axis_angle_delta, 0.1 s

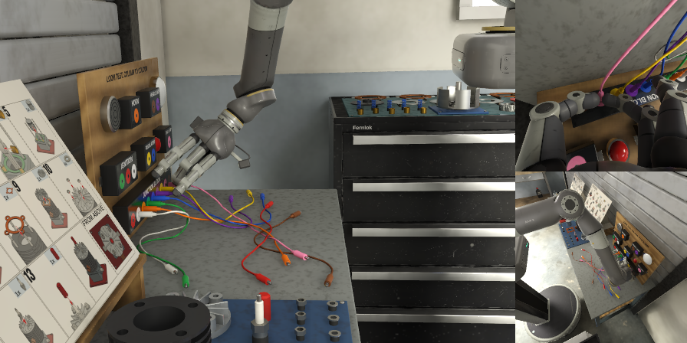R 756 -85 65, 60 39 -69, -21 92 33, 3, tips 0 -14 158, 30 95 176, 0 11 161, -30 95 176. Base. Camera 275 1131 411, 22 -94 -24, -97 -22 -3

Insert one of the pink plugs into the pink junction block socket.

position: 0.5 0.1 0.0; rotation: -0.39 -0.87 -0.30 0.1; gripper: 0.0; thumb: 0.0 2.3 -1.7; index: 0.0 0.0 0.0; middle: 0.0 -3.7 -3.3; ring: 0.0 0.1 -0.1
base: 0.0 0.0 0.0
